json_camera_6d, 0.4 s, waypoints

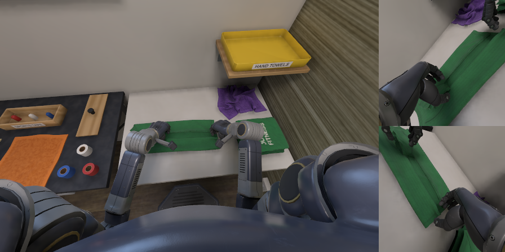R 139 56 689, 2 54 84, -52 -71 47, 36, tips 15 22 125, 21 72 126, 4 73 125, -12 73 121, -28 75 109. L -119 52 676, 0 45 89, -25 86 -44, 41, tips 15 -19 124, 21 -73 125, 4 -76 125, -13 -74 121, -28 -77 109. Base. Head -6 60. Camera 1496, 0 -50 -87
{"right": {"position": [0.139, 0.056, 0.689], "rotation": [-0.856, 0.442, -0.268, -0.516, -0.713, 0.474], "gripper": 0.036, "thumb": [0.015, 0.022, 0.125], "index": [0.021, 0.072, 0.126], "middle": [0.004, 0.073, 0.125], "ring": [-0.012, 0.073, 0.121], "little": [-0.028, 0.075, 0.109]}, "left": {"position": [-0.119, 0.052, 0.676], "rotation": [0.968, 0.222, -0.115, -0.250, 0.865, -0.436], "gripper": 0.041, "thumb": [0.015, -0.019, 0.124], "index": [0.021, -0.073, 0.125], "middle": [0.004, -0.076, 0.125], "ring": [-0.013, -0.074, 0.121], "little": [-0.028, -0.077, 0.109]}, "base": [0.000, 0.000, 0.000], "head": [-0.106, 1.048]}

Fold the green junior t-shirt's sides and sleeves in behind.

{"right": {"position": [0.139, 0.065, 0.684], "rotation": [-0.674, 0.639, -0.370, -0.739, -0.581, 0.341], "gripper": 0.036, "thumb": [0.015, 0.021, 0.125], "index": [0.021, 0.072, 0.126], "middle": [0.004, 0.073, 0.126], "ring": [-0.012, 0.073, 0.121], "little": [-0.028, 0.075, 0.109]}, "left": {"position": [-0.069, 0.012, 0.689], "rotation": [0.883, 0.407, -0.232, -0.469, 0.770, -0.434], "gripper": 0.032, "thumb": [0.015, -0.022, 0.124], "index": [0.021, -0.071, 0.125], "middle": [0.004, -0.072, 0.125], "ring": [-0.013, -0.073, 0.121], "little": [-0.028, -0.075, 0.109]}, "base": [0.000, 0.000, 0.000], "head": [-0.106, 1.048]}
